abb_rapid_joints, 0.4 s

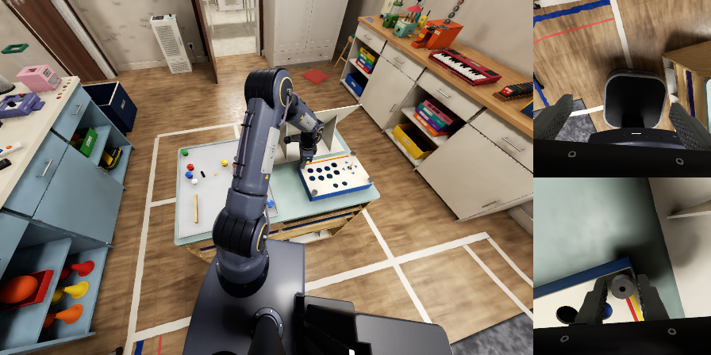R joints 103 31 -17 90 26 45 -138, -127 -623 71, 0 0 -100, 10 -100 0, 34. L joints -23 17 2 86 -19 86 28, 425 131 376, 0 0 -100, 0 -100 0, 110. Torso joints 473. Base. Head -83 57. Camera -21 -72 754, 7 -55 -83, -99 -12 0
T_ROB_R: MoveAbsJ [103.4,31.3,-16.9,89.7,25.5,44.6,-138.2], vmax, fine, tool0;
T_ROB_R: g_MoveTo 34.2;
T_ROB_L: MoveAbsJ [-23.1,16.6,1.9,86.4,-18.7,86.0,27.7], vmax, fine, tool0;
T_ROB_L: g_MoveTo 110.0;
Set_torso [473.4];
Set_base [0.0,0.0,0.0];
Set_head [-83.1,56.5];

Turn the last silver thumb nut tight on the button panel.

T_ROB_R: MoveAbsJ [105.6,30.9,-13.8,89.9,23.4,43.9,-150.1], vmax, fine, tool0;
T_ROB_R: g_MoveTo 2.8;
Set_head [-83.0,56.5];
